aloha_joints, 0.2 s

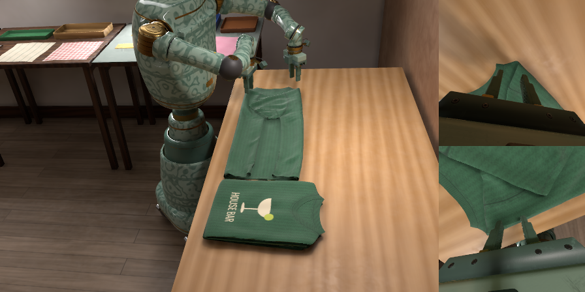R joints 79 -5 -99 101 104 -105 139, 297 96 58, -1 0 -100, 3 -100 0, 36. L joints 69 49 -74 106 105 -108 -36, 462 240 70, 0 0 -100, 82 -58 0, 36. Torso joints 317. Base. Camera 1085 -1557 993, -42 71 -56, 89 45 -10
[1.204, 0.852, -1.292, 1.846, 1.827, -1.880, -0.634, 0.33, 1.378, -0.088, -1.724, 1.760, 1.809, -1.834, 2.426, 0.33, 0.317, 0.000, 0.000, 0.000]

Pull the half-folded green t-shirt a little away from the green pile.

[1.191, 0.839, -1.282, 1.833, 1.818, -1.883, -0.775, 0.33, 1.373, -0.134, -1.724, 1.724, 1.814, -1.840, 2.377, 0.33, 0.317, 0.000, 0.000, 0.000]
